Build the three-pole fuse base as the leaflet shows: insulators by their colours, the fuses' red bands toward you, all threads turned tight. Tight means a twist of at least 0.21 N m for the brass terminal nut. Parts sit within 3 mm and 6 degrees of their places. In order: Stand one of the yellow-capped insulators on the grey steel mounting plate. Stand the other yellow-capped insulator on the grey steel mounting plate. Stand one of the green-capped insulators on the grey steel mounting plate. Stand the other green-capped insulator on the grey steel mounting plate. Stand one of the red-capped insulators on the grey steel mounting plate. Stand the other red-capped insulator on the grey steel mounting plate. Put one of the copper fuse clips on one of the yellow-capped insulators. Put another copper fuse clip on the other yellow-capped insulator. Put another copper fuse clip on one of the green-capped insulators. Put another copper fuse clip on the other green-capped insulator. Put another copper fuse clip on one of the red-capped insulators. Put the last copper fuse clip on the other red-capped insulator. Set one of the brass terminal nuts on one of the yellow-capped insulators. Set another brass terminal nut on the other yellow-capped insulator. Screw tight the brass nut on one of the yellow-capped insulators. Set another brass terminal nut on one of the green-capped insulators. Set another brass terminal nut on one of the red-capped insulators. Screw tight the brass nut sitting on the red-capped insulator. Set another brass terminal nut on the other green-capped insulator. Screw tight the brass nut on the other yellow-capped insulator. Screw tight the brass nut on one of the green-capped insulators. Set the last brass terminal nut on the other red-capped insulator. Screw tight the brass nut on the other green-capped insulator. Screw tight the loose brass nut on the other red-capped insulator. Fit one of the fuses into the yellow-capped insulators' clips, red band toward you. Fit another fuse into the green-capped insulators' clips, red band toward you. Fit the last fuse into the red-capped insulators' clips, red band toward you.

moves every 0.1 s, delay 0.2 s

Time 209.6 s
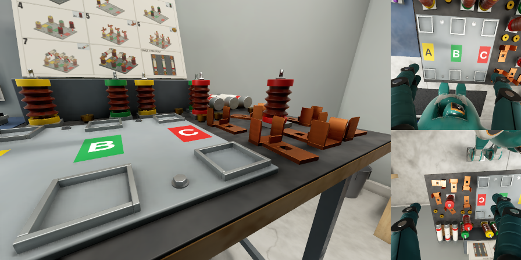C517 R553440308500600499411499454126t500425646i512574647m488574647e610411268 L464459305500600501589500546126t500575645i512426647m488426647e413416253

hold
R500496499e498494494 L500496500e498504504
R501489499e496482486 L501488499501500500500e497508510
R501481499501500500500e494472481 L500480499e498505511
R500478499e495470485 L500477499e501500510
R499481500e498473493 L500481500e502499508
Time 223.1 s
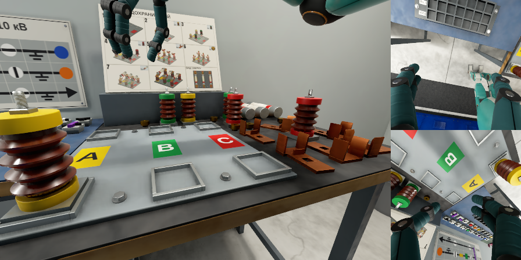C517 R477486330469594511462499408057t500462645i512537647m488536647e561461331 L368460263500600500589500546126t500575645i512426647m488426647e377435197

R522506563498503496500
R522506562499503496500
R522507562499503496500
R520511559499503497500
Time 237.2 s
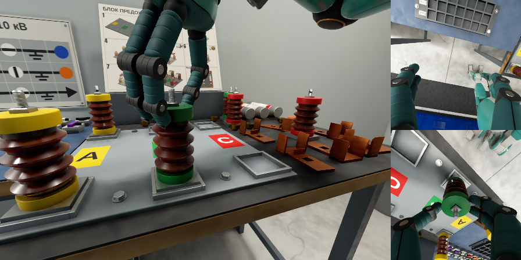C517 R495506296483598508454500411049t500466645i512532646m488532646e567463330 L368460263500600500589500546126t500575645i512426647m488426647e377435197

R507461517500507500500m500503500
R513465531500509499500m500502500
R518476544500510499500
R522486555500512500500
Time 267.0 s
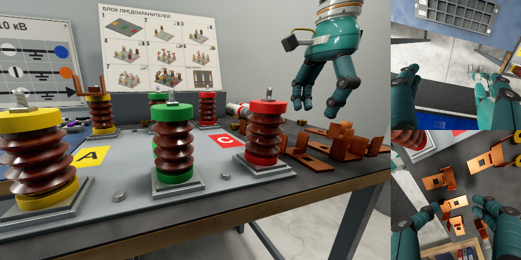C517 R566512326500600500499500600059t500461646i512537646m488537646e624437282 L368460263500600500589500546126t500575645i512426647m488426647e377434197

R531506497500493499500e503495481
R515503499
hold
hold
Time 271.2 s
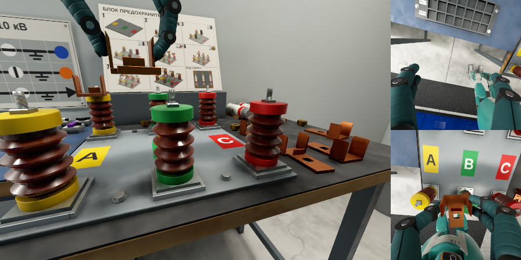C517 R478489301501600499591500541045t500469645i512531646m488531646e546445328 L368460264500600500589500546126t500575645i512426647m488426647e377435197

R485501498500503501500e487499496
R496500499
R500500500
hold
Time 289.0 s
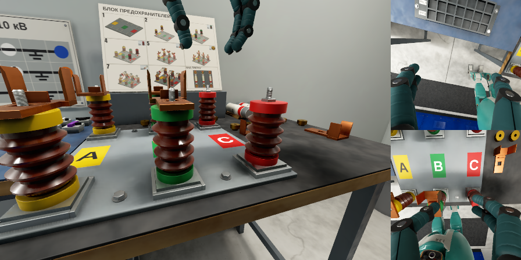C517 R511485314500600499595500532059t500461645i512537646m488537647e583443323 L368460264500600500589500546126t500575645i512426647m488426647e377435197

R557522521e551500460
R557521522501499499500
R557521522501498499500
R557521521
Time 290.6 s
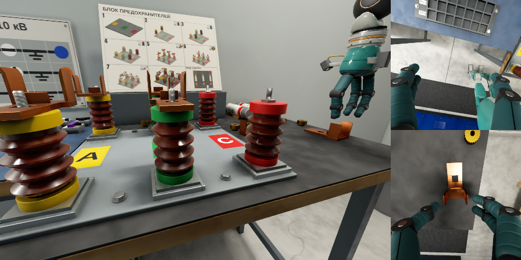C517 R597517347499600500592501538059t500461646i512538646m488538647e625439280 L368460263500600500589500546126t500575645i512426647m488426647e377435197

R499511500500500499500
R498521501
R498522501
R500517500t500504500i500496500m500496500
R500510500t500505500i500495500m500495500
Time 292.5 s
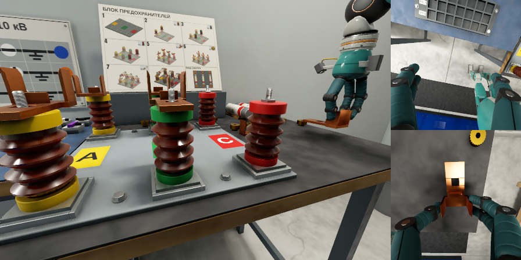C517 R592516348500600500593500537045t500469645i512532646m488532646e625439283 L368460263500600500589500546126t500575645i512426647m488426647e377435197

R441475510501502500500
R440480510501502500500
R439482510500502500500
R437483510500502500500e465510542
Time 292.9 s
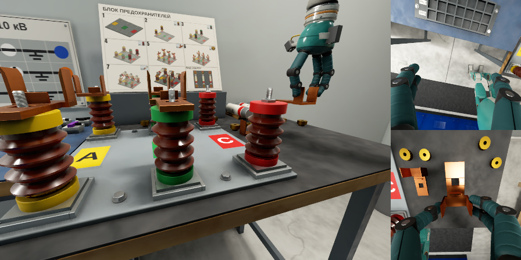C517 R569503351501600500594499535045t500469645i512532646m488532646e620442294 L368460263500600500589500546126t500575645i512426647m488426647e377435197

R438483510500502500500e460505539
R438482510500502501500
R440484509
R445486509501501500500
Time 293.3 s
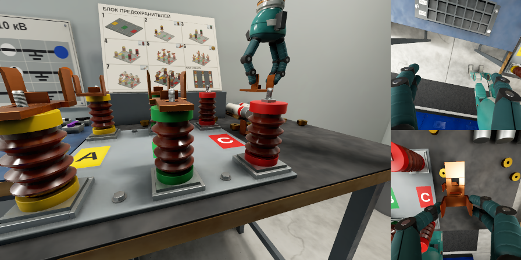C517 R542496355501600500595499532045t500469645i512532646m488532646e605447312 L368460263500600500589500546126t500575645i512426647m488426647e377435197

R458488506501501500500
R473492504
R488496502
hold
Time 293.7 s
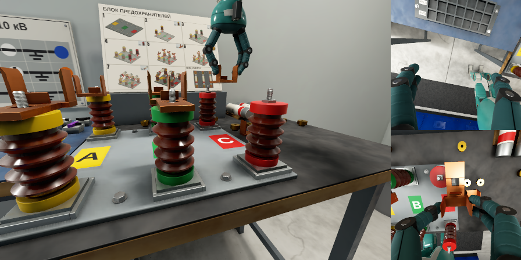C517 R521491359501600500595499530045t500469645i512532646m488532646e585448324 L368460263500600500589500546126t500575645i512426647m488426647e377435197

hold
hold
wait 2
R494501498501500500500
R488502496502499500500
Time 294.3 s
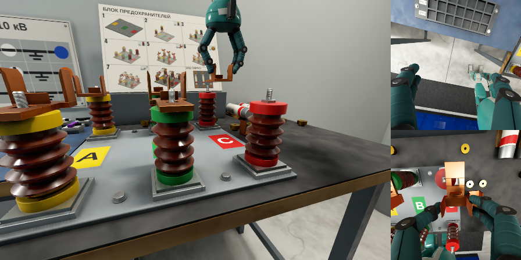C517 R519490359501600500595499530045t500469645i512532646m488532646e582448325 L368460263500600500589500546126t500575645i512426647m488426647e377435197

R486503495502499500500
R488504496502499500500
R493510498
R498515500
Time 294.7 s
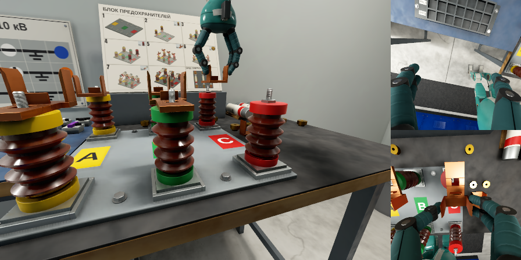C517 R515491358501600502595499531045t500469645i512532646m488532646e580449325 L368460263500600500589500546126t500575645i512426647m488426647e377435197

R500515500
R501511500
R500506500
hold
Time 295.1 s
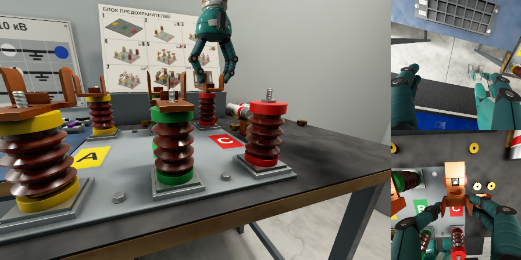C517 R513497357501600503595498532045t500469645i512532646m488532646e580451326 L368460263500600500589500546126t500575645i512426647m488426647e377435197

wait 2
Rt500516496i500486497m500486497
Rt500500501i500499500m500499500
Rt500499500i500501500m500501500
R500499500t500498500i500503500m500503500
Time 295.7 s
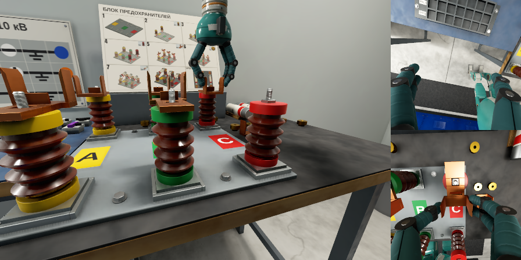C517 R513498357501600503595498531045t500469645i512532646m488532646e580452326 L368460263500600500589500546126t500575645i512426647m488426647e377435197

R500494500t500497499i500504500m500504500e499495500
R500486500e498492498
R501475500t500497500e495488499
R500468499
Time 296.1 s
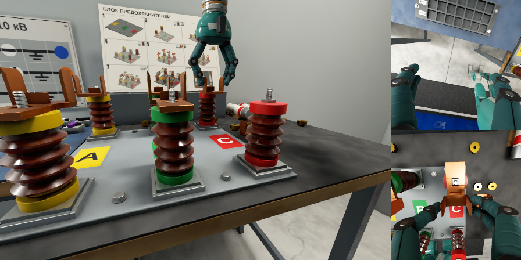C517 R513497357501600503595498532052t500466645i512535646m488535647e580451326 L368460263500600500589500546126t500575645i512426647m488426647e377435197

R500473499t500498501
R500482500
R500492500500500499500
R500497500
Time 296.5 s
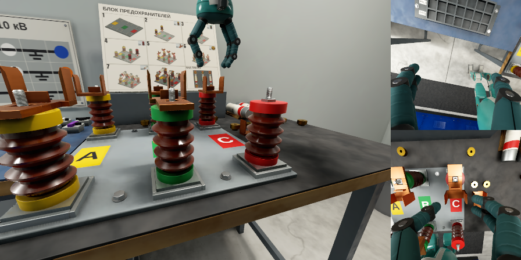C517 R513485357500600503595499531056t500463645i512537646m488536647e578446325 L368460263500600500589500546126t500575645i512426647m488426647e377435197

hold
hold
hold
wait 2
R501501500
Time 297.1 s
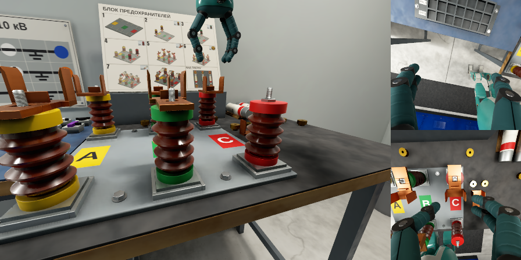C517 R513483357501600503595498532057t500462646i512537646m488537647e577445325 L368460263500600500589500546126t500575645i512426647m488426647e377435197

hold
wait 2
B500501504
B498503516
B496506533
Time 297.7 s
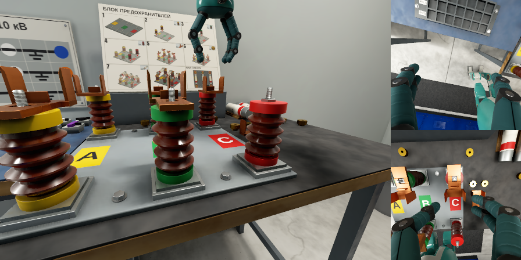C517 R513483357501600503595498531057t500462646i512537646m488537647e578445325 L368460263500600500589500546126t500575645i512426647m488426647e377435198

B495509549
B494510560
B493511565
B492511564
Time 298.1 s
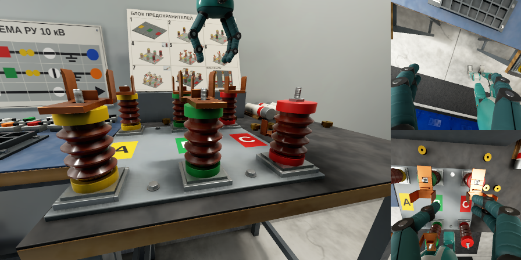C517 R513483357501600503595498532057t500462646i512537646m488537647e581445324 L368460263500600500589500546126t500575645i512426647m488426647e377435201

B493510557
B495508546
B497506531
B499503514
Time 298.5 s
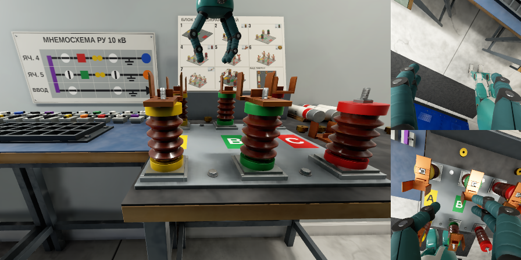C517 R513483357502600503595498532057t500462646i512537646m488537647e580445325 L368460263500600500589500546126t500575645i512426647m488426647e377435201

hold
R501500501
hold
hold
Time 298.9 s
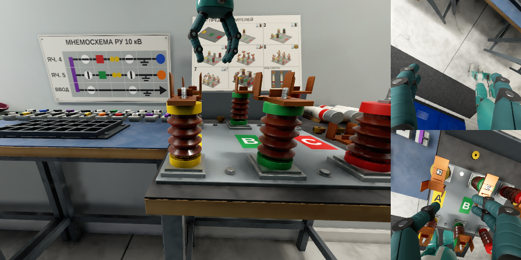C517 R513483357502600503595498531057t500462646i512537646m488537647e577445325 L368460264500600500589500546126t500575645i512426647m488426647e377435197

hold
R510500498500508500500t500499500i500501500m500501500
R524499497500518501500
R540498494500532502500
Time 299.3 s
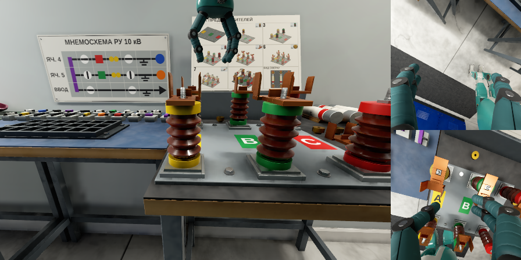C517 R514483357501600503595498530057t500462646i512537646m488537647e578445325 L368460263500600500589500546126t500575645i512426647m488426647e377435197

R552498492501544502500t500499500i500501500m500501500
R555498491500551502500
R553499491500553502500
R551500492500554501500
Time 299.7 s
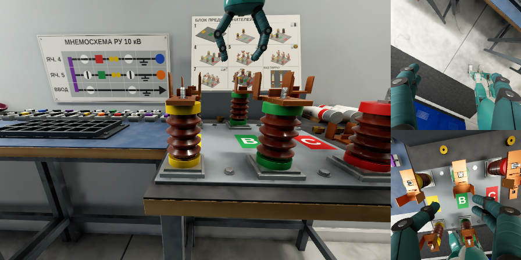C517 R532483355501600503597500477059t500461646i512537646m488537647e592444319 L368460263500600500589500546126t500575645i512426647m488426647e377435197

R549501493500554501500
R548503492499554502500
R547506492499554502500
R546509493500554501500
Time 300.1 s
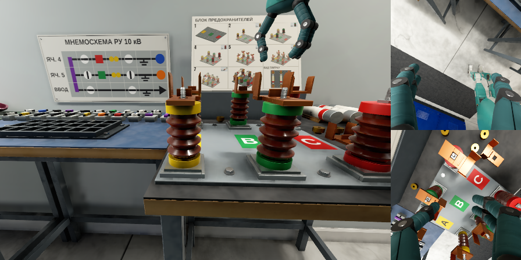C517 R554483351501600502550502413059t500461646i512538646m488538647e609443307 L368460263500600500589500546126t500575645i512426647m488426647e377435197

R545511493500554500500
R544516493500553501500e519499469
R543521493500553501500
R540528494500553501500
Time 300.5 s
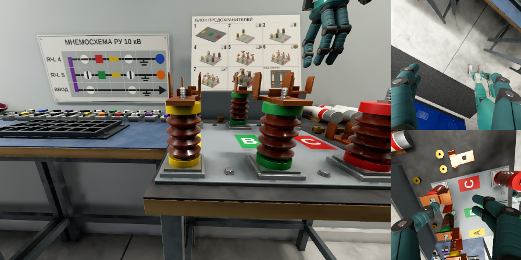C517 R575487348500600501470501405059t500461646i512538646m488538647e620441292 L368460263500600500589500546126t500575645i512426647m488426647e377435197

R536535495500553500500
R529544496500551500500e506498485
R521548497500547500500e503500493
R511540499500535501500e501500498
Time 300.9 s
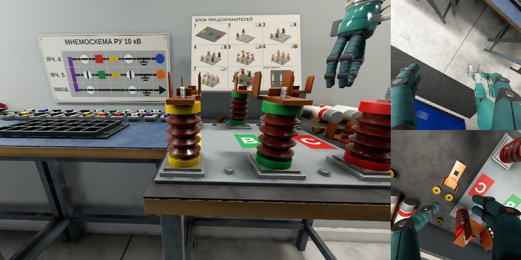C517 R591501345500600501410501456059t500461646i512538646m488538647e626440280 L368459263500600500589500546126t500575645i512426647m488426647e377435198

R505528499500521500500
R501514500500510500500
hold
R499500500
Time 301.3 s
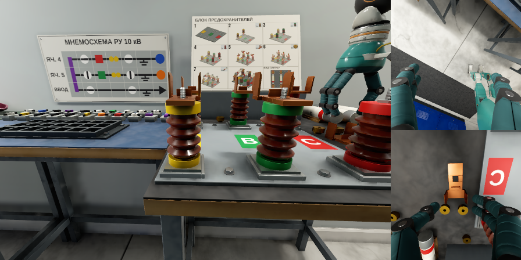C517 R596516345500600500400500500059t500461646i512538646m488538647e627440279 L368460263500600500589500546126t500575645i512426647m488426647e377435197

hold
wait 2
R500511501
R500521501
R500522501
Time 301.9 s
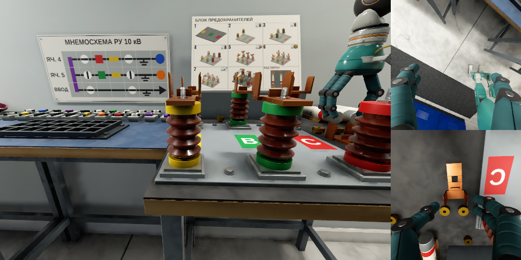C517 R596517345500600500400500501059t500461646i512538646m488538647e627440279 L368460263500600500589500546126t500575645i512426647m488426647e377435197

R500517500t500504500i500496500m500496500
R500510500t500505500i500495500m500495500
R500504500t500505500
Rt500505500i500495500m500495500
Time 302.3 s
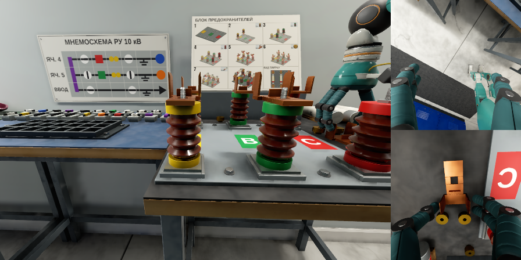C517 R596526345500600500400500501057t500463646i512536646m488536647e626441282 L368460263500600500589500546126t500575645i512426647m488426647e377435197

Rt500500499i500495500m500495500
R500500500t500499500i500495500m500499500
Rt500507498m500496499
Rt500522495i500488497m500487497
Rt500533489i500480494m500478494
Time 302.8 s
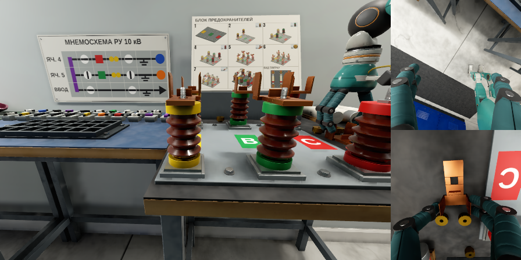C517 R596526345500600500400500501050t500464645i512531647m488532647e626441282 L368460263500600500589500546126t500575645i512426647m488426647e377435197

R500498500t500534488i500477493m500475493
R499489498t500533487i500475492m500474492
R496477493
R489462481500498499500e507497480
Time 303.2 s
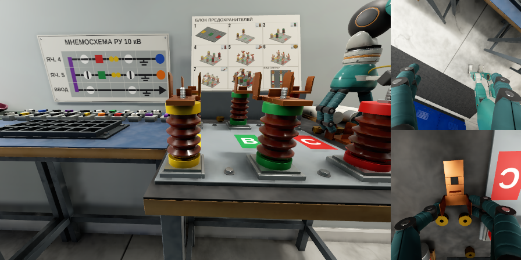C517 R596526345500600500400500501046t500468645i512531646m488531646e626441282 L368460263500600500589500546126t500575645i512426647m488426647e377435197

R481450469500497499500
R476448461500497500500
R474451457499497500500
R472457456499499500500e504500481
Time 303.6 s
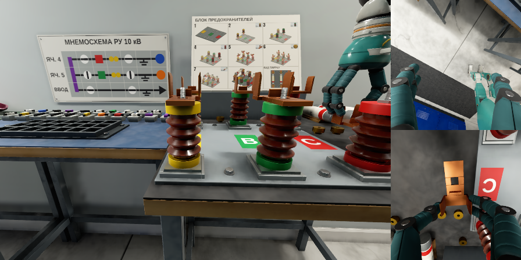C517 R591511337501600500400501498045t500469645i512531646m488531646e628439274 L368460263500600500589500546126t500575645i512426647m488426647e377435197

R470464457499503500500e504502487
R476477468500506500500
R484488482500506500500
R492496493499504501500
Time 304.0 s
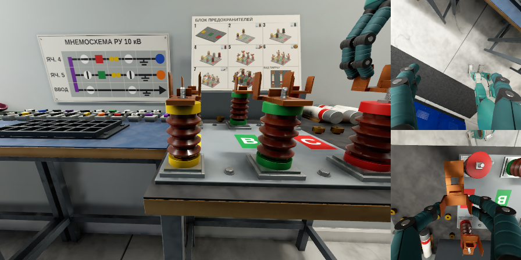C517 R579492318501600501400501497045t500469645i512531646m488531646e630438265 L368460263500600500589500546126t500575645i512426647m488426647e377435197

hold
hold
hold
R494500500498500500500
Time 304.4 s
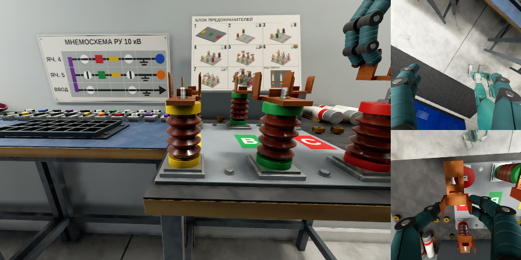C517 R575489314501600501400501503045t500469645i512531646m488531646e630438264 L368460264500600500589500546126t500575645i512426647m488426647e377435197

R488502501
R486503502498500501500
R488504501498501501500
R493509500
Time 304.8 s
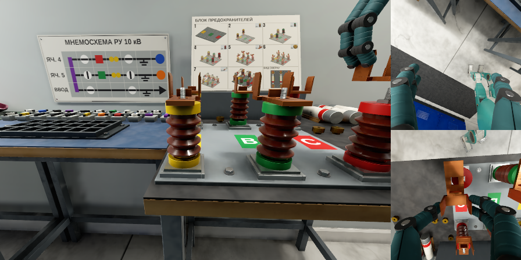C517 R573490314501600499400501503045t500469645i512531646m488531646e629438267 L368460263500600500589500546126t500575645i512426647m488426647e377435197

R498514500500500500500
R500515500
R500512500
R500506500
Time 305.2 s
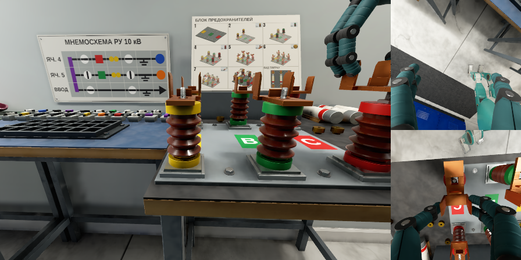C517 R569494314500600497400500504045t500469645i512531646m488531646e629438270 L368460263500600500589500546126t500575645i512426647m488426647e377435197

hold
hold
R500500500t500517496i500486497m500486497
Rt500501500i500499500m500499500
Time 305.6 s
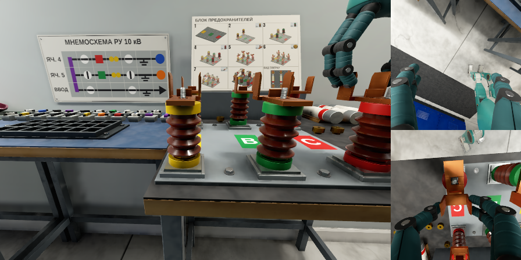C517 R569497314500600497400500504045t500469645i512531646m488531646e629437270 L368460263500600500589500546126t500575645i512426647m488426647e377435197

Rt500499500i500501500m500501500
R500497500t500498500i500503500m500503500
R500486500t500497500i500504500m500504500e501504502
R500474500i500504500m500504500
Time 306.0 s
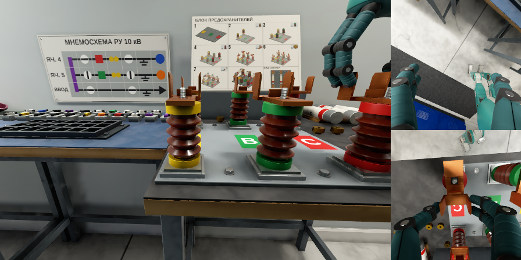C517 R569497314500600497400500504049t500466645i512532647m488533647e629437270 L368460263500600500589500546126t500575645i512426647m488426647e377435197

R500468500t500497500
R500470499
R500482499
R500494500
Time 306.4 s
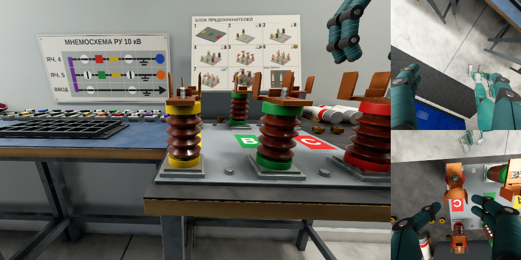C517 R569486314500600497400500504056t500463645i512536647m488536646e629438271 L368460263500600500589500546126t500575645i512426647m488426647e377435197

hold
hold
hold
R498500503
R495500510501499500500
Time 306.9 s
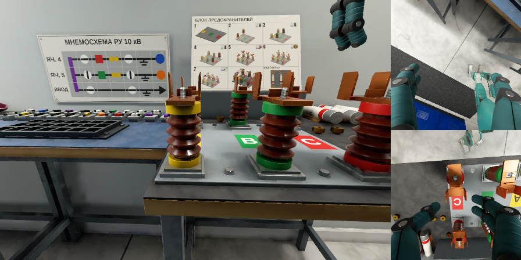C517 R569483314500600497400500504057t500462645i512537647m488537646e628438272 L368460263500600500589500546126t500575645i512426647m488426647e377435197

R492499518501498500500
R487498526501497500500
R481498533501497500500
R477500537502497500500
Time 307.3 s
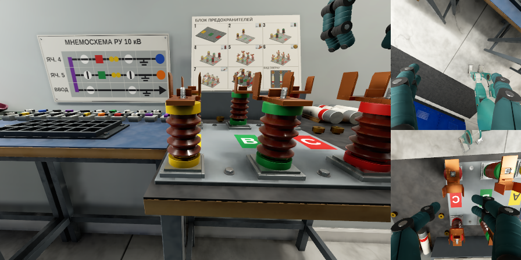C517 R567483318500600498400500503057t500462645i512537647m488537646e627438277 L368460263500600500589500546126t500575645i512426647m488426647e377435197

R474502538502497500500
R472504535501497500500
R471505532501497501500
R473505526
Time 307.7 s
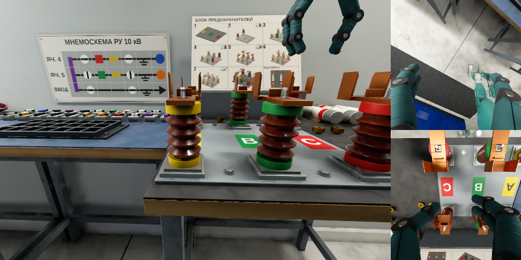C517 R558483333500600500400500498057t500462645i512537647m488537646e619441294 L368460263500600500589500546126t500575645i512426647m488426647e377435197

R478505519500498500500e479505523
R484504513
R492502507
R497501502
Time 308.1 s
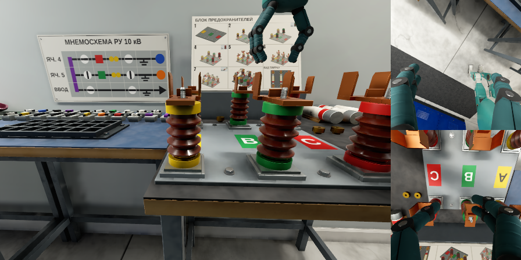C517 R546485345500600499400500494057t500462645i512537647m488537646e608445308 L368460264500600500589500546126t500575645i512426647m488426647e377435197

hold
hold
R497500510t500502500i500498500m500498500
R492500523500501500500t500511500i500489500m500489500
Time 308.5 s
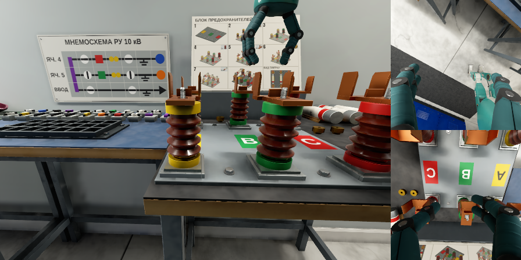C517 R544486347500600500400500494057t500462645i512537647m488537646e606445310 L368460263500600500589500546126t500575645i512426647m488426647e377435197

R486503540500503500500t500512500i500488500m500488500
R481507552500503500500t500504500i500497500m500497500
R480517554t500514496i500489497m500489497
R481528550t500502500i500498500m500498500
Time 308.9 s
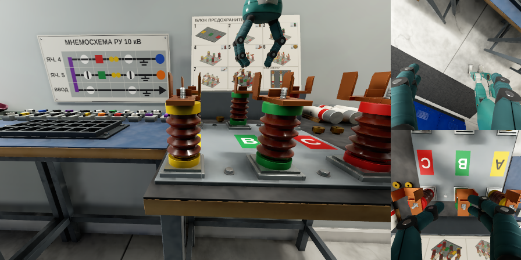C517 R540486360500600500400500497039t500472645i512528647m488528647e600447316 L368460263500600500589500546126t500575645i512426647m488426647e377435197

R482540545t500513497i500489498m500489498
R482548541t500497502i500501501m500501501
R484555535501502499500m500501501
R487555527501504499500t500494502
